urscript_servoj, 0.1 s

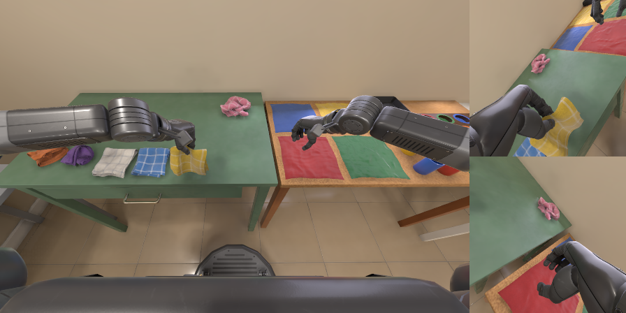R joints 84 65 -91 112 67 -51 31, 478 -242 968, 0 1 -100, 91 42 0, 34, tips 15 22 124, 21 71 126, 4 72 126, -12 72 122, -28 73 109. L joints 99 56 -101 130 59 -63 61, 411 146 1011, 0 0 -100, -93 38 0, 0, tips 14 -37 124, 20 -52 126, 5 -52 126, -13 -47 122, -28 -49 109. Torso joints 333. Base. Head 0 52. Camera 74 0 1416, 60 0 -80, 0 -100 0
servoj([1.4660, 1.1277, -1.5871, 1.9605, 1.1651, -0.8882, 0.5339]) # right
rq_move(164) # right
set_thumb([0.015, 0.022, 0.124]) # right
set_index([0.021, 0.071, 0.126]) # right
set_middle([0.004, 0.072, 0.126]) # right
set_ring([-0.012, 0.072, 0.122]) # right
set_little([-0.028, 0.073, 0.109]) # right
servoj([1.7278, 0.9709, -1.7590, 2.2643, 1.0262, -1.0955, 1.0623]) # left
rq_move(255) # left
set_thumb([0.014, -0.037, 0.124]) # left
set_index([0.020, -0.052, 0.126]) # left
set_middle([0.005, -0.052, 0.126]) # left
set_ring([-0.013, -0.047, 0.122]) # left
set_little([-0.028, -0.049, 0.109]) # left
set_torso([0.333])
set_base([0.000, 0.000, 0.0000])
set_head([-0.0007, 0.9066])

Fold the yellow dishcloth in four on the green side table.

set_middle([0.004, 0.072, 0.125]) # right
servoj([1.7194, 0.9987, -1.7539, 2.3092, 0.9737, -1.1851, 1.2035]) # left
set_thumb([0.019, -0.067, 0.110]) # left
set_index([0.019, -0.033, 0.118]) # left
set_middle([0.005, -0.043, 0.121]) # left
set_ring([-0.013, -0.048, 0.122]) # left
set_base([0.000, 0.000, -0.0002])
